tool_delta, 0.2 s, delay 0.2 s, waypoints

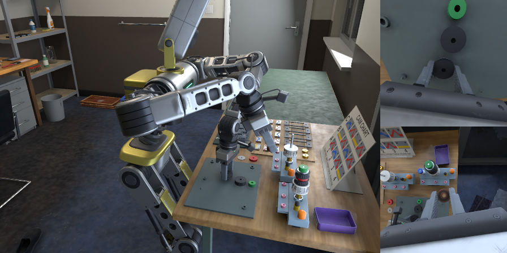R 227 423 760, 47 88 -3, -5 0 -100, 25. L 134 675 989, 0 100 -1, -53 -1 -85, 41. Base. Camera 703, -1 43 90, 100 2 0

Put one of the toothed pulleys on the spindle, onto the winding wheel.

R500499500500500500488 L526484440501499500491 B500500500
